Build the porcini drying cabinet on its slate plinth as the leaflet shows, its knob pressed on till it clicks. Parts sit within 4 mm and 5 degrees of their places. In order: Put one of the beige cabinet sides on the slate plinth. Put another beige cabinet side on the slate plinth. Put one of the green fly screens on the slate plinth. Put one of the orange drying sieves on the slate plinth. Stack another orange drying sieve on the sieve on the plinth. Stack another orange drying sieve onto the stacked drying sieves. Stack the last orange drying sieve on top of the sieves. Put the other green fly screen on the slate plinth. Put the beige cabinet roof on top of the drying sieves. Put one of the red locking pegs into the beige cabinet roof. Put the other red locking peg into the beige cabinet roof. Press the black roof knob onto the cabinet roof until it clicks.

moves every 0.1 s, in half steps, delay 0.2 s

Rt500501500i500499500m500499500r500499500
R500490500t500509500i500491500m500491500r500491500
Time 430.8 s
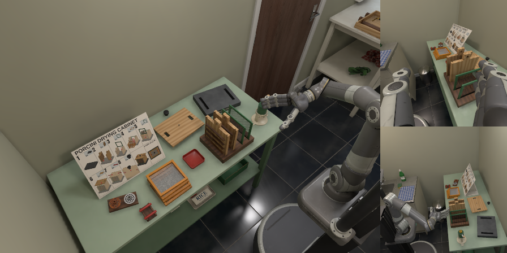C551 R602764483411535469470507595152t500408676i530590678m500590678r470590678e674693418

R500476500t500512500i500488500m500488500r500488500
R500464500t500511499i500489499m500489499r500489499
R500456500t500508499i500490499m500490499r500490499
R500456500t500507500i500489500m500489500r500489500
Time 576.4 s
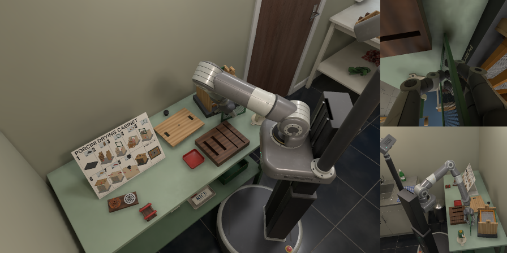C551 R561827546536587535451486586000t500492672i530510678m500510678r470510678e516688466

Rt500518491i500486494m500486494r500487494
Rt500504498i500497499m500497499r500497499
R502500501t500499500i500501500m500501500r500501500
Rt500498500i500502500m500502500r500502500
Rt500497500i500503500m500503500r500503500
Rt500497500i500503499m500503499r500503499
Rt500497500
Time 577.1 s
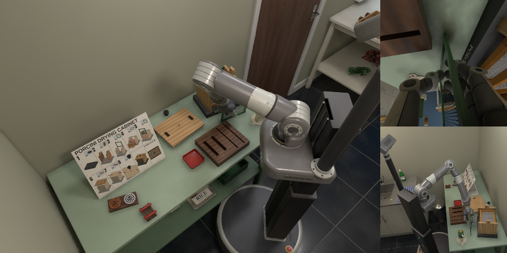C551 R562827546536587535451486586000t500490672i530512679m500513679r470513679e516688466

Rt500497501i500504500m500504500r500503500
Rt500496502i500504500m500503500
Rt500495503i500503500r500502500
R499496497t500495503
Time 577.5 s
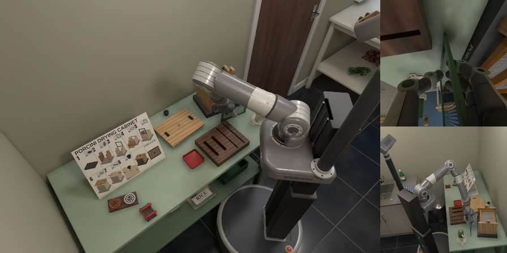C551 R562827546536587535451486586006t500487672i530516678m500516678r470516678e516688466

R493484492t500496502
R488472489
R486464488
R488464489499500502500
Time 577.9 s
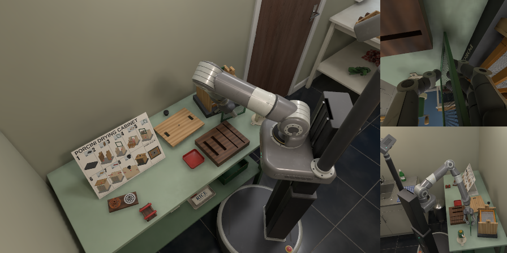C551 R561825545536586535451486586012t500482675i530518678m500517678r470517678e516686463

R490464493496500507500
R496466498493500510500t500499500
R503472504492500511500
R503478506491500513500
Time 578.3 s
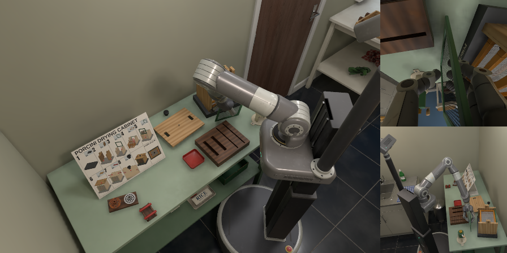C551 R558817542533588533451486586013t500481675i530518678m500517678r470517678e520676462

R504480505490500515500
R506478506490500515500
R505478507490500515500
R503478506490500515500
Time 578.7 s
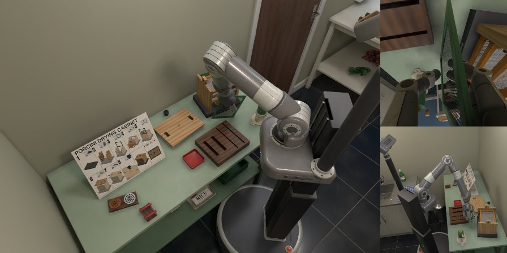C551 R558812543526593528452487587013t500481676i530518678m500517678r470517678e529666470

R503480506491500516500
R505480507491500516500
R506478506490500515500
R506478506490500515500
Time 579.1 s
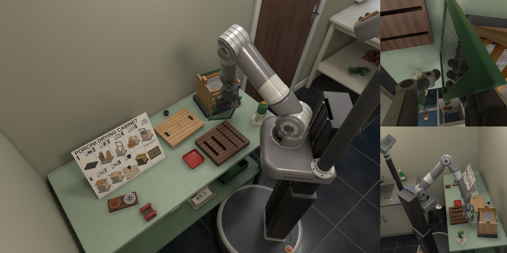C551 R559808544515597521454488588013t500481676i530518678m500517678r470517678e543656479

R505480507490500515500
R505480507491500516500
R503482506492500514500
R503486504493500510500
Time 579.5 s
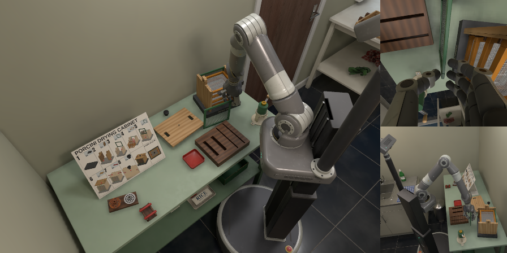C551 R560803546504599514455489589014t500481676i530518678m500517678r470517678e557650486

R501492503
R500498500499500502500
hold
hold
